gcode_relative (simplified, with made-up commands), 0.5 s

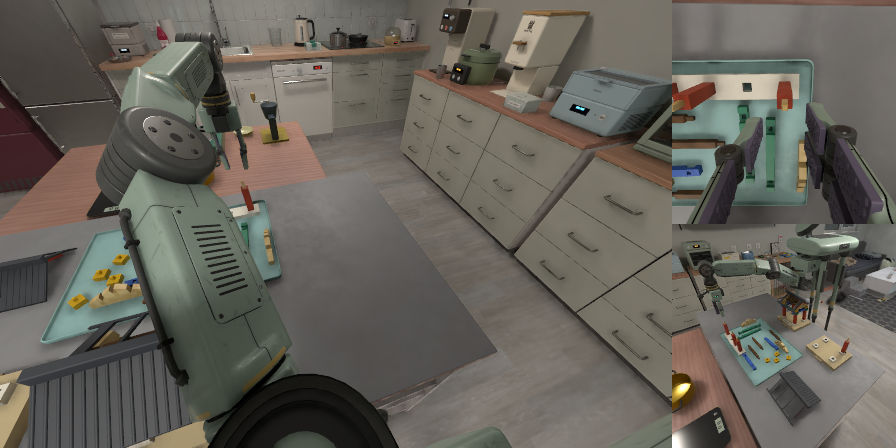R 885 62 992, -1 0 -100, 2 -100 0, 36. Base. Camera 234 -25 1331, 68 -21 -70, -30 -95 0

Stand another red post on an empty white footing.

G91 G1 X0.5 Y0.3 Z-27.2
